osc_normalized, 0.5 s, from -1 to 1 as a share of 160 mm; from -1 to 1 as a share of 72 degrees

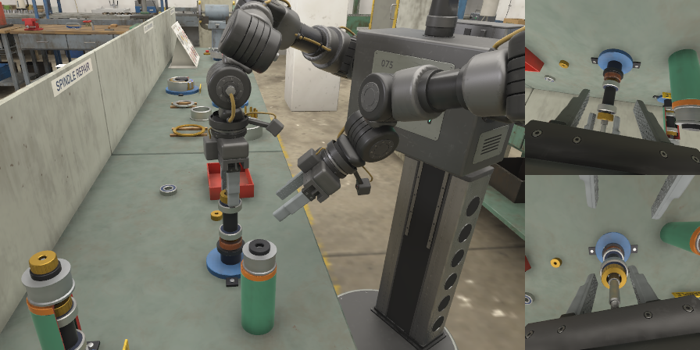R 592 -16 989, 0 0 -100, 29 96 0, 50. L 513 50 974, 55 -44 -71, 63 77 0, 70. Base. Camera 909 569 1353, -50 -75 -44, -84 55 2

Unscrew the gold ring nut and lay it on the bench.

[0.000, 0.000, 0.000, -0.002, 0.004, -0.001, 0.99, 0.000, 0.000, 0.000, 0.000, 0.000, 0.000, -0.28, 0.000, 0.000, 0.000]
